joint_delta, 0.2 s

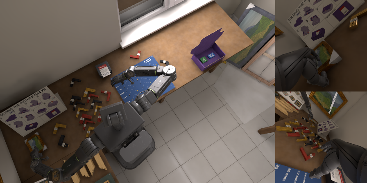R joints 25 80 -50 124 101 -32 -43, 387 -216 931, 9 19 -98, 42 89 21, 74, tips 13 -4 104, 18 83 106, 3 83 105, -11 83 103, -23 81 89. L joints -5 61 -11 52 136 -31 -82, 410 615 770, 21 -2 -98, -98 6 -21, 23, tips 13 -15 90, 14 -64 91, 5 -37 62, -8 -34 56, -18 -32 50. Torso joints 769. Base. Camera -162 30 2444, 25 -21 -95, -66 -75 -1

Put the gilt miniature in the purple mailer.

R500500500500500500500499t500500500m500500500l500501500 L516487497479494492488501t500500500i500500500m500500500r500500500l500500500
